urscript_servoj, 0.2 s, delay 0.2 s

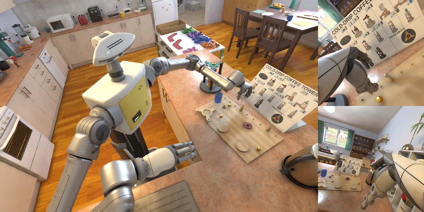R joints 11 71 10 138 -88 45 -157, 410 -167 417, 18 61 -77, 74 43 52, 104, tips 9 -10 133, 25 112 135, 7 113 135, -11 113 131. L joints 25 68 -35 102 32 -80 85, 622 549 131, -1 0 -100, -65 -76 0, 55, tips 13 -15 134, 25 -86 136, 7 -86 136, -11 -43 71. Torso joints 882. Base. Camera 529 -396 927, -40 58 -71, 88 45 -13
servoj([0.1833, 1.2336, 0.1794, 2.4084, -1.5281, 0.7889, -2.7456]) # right
rq_move(0) # right
set_thumb([0.009, -0.010, 0.133]) # right
set_index([0.025, 0.112, 0.135]) # right
set_middle([0.007, 0.113, 0.135]) # right
set_ring([-0.011, 0.113, 0.131]) # right
servoj([0.4333, 1.1787, -0.6151, 1.7724, 0.5622, -1.3942, 1.4911]) # left
rq_move(120) # left
set_thumb([0.013, -0.015, 0.134]) # left
set_index([0.025, -0.086, 0.136]) # left
set_middle([0.007, -0.086, 0.136]) # left
set_ring([-0.011, -0.043, 0.071]) # left
set_torso([0.882])
set_base([0.000, 0.000, 0.0000])

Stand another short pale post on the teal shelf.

servoj([0.1817, 1.2330, 0.1811, 2.4095, -1.5271, 0.7886, -2.7460]) # right
servoj([0.4617, 1.1005, -0.6562, 1.7124, 0.5035, -1.3832, 1.5018]) # left
set_base([0.000, 0.000, 0.0005])
